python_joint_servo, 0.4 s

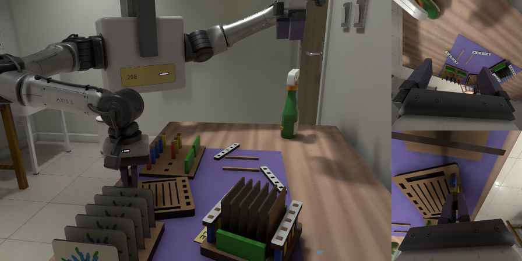R joints 86 37 -96 88 87 -81 69, 579 -198 81, -1 1 -100, -29 -96 0, 9. L joints 131 60 -107 105 114 -103 -63, 450 340 378, 0 0 -100, 95 -31 0, 94. Torso joints 365. Base. Camera 1218 -311 413, -87 38 -32, 41 91 -3
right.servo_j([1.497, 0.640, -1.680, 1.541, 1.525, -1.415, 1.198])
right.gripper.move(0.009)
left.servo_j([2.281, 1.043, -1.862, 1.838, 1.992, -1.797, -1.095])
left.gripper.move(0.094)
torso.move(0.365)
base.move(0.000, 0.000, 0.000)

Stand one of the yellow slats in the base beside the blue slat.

right.servo_j([1.487, 0.642, -1.683, 1.547, 1.516, -1.406, 1.203])
right.gripper.move(0.000)
left.servo_j([2.281, 1.044, -1.862, 1.839, 1.992, -1.798, -1.095])
